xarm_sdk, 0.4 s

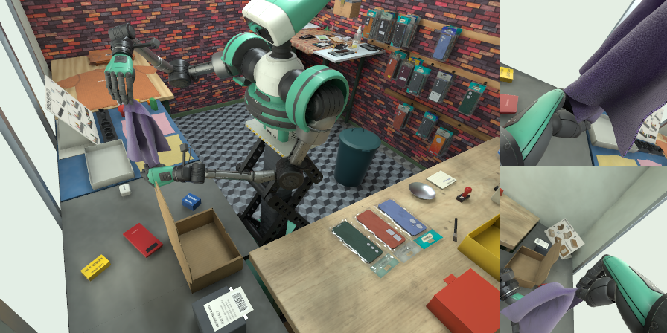R 494 -132 453, 18 26 -95, 32 90 31, 0, tips 13 37 125, 20 49 125, 4 49 125, -12 47 122, -28 49 110. L 489 -165 159, 18 -94 -27, -98 -17 -8, 0, tips 14 -40 125, 20 -50 125, 4 -49 125, -12 -47 122, -28 -49 109. Base. Camera 625 765 869, -42 -65 -63, -84 53 2
right.set_servo_cartesian([493.9, -132.2, 453.0, 162.0, 4.2, 159.0])
right.set_gripper_position(0)
right.move_thumb(13.4, 36.9, 125.0)
right.move_index(19.9, 49.1, 125.1)
right.move_middle(4.4, 48.6, 125.3)
right.move_ring(-12.5, 47.1, 122.0)
right.move_little(-27.7, 48.8, 109.5)
left.set_servo_cartesian([489.2, -165.5, 158.9, -163.1, -73.3, -96.6])
left.set_gripper_position(0)
left.move_thumb(13.9, -39.5, 125.2)
left.move_index(20.5, -49.9, 125.4)
left.move_middle(4.5, -49.0, 124.8)
left.move_ring(-12.4, -47.3, 121.9)
left.move_little(-28.0, -49.3, 109.4)
base.move(0.0, 0.0, 0.0)

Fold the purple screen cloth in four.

right.set_servo_cartesian([471.3, -171.4, 415.1, 156.3, -8.4, 149.2])
right.move_thumb(18.4, 66.1, 112.7)
right.move_index(19.4, 32.9, 118.4)
right.move_middle(5.0, 40.9, 122.0)
right.move_ring(-12.4, 47.8, 122.0)
right.move_little(-27.5, 49.6, 109.5)
left.set_servo_cartesian([478.0, -109.1, 198.7, -158.2, -61.3, -103.5])
left.move_thumb(18.3, -69.0, 112.5)
left.move_index(19.3, -33.7, 118.4)
left.move_middle(4.8, -43.2, 121.7)
left.move_ring(-12.4, -48.0, 121.9)
left.move_little(-27.9, -50.1, 109.4)
base.move(0.1, 0.0, 0.0)
